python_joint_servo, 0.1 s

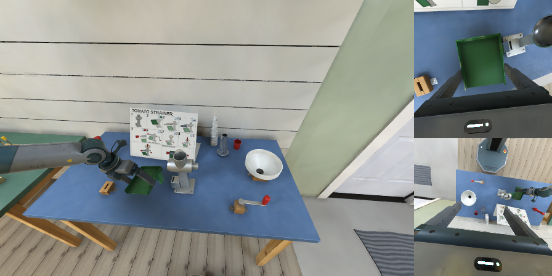R joints 155 8 -127 59 154 -110 40, 515 -85 731, 0 0 -100, 0 100 0, 128. L joints 96 72 -120 122 -100 49 -135, 498 349 95, 18 -28 -94, -12 -96 26, 121. Torso joints 734. Base. Camera 139 10 689, 76 6 -64, 9 -100 0
right.servo_j([2.709, 0.145, -2.208, 1.030, 2.684, -1.916, 0.703])
right.gripper.move(0.128)
left.servo_j([1.679, 1.265, -2.095, 2.126, -1.737, 0.861, -2.363])
left.gripper.move(0.121)
torso.move(0.734)
base.move(0.000, 0.000, 0.000)

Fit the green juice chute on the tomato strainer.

right.servo_j([2.706, 0.144, -2.206, 1.025, 2.682, -1.918, 0.702])
left.servo_j([1.653, 1.162, -1.991, 2.331, -2.019, 1.135, -1.890])
left.gripper.move(0.105)
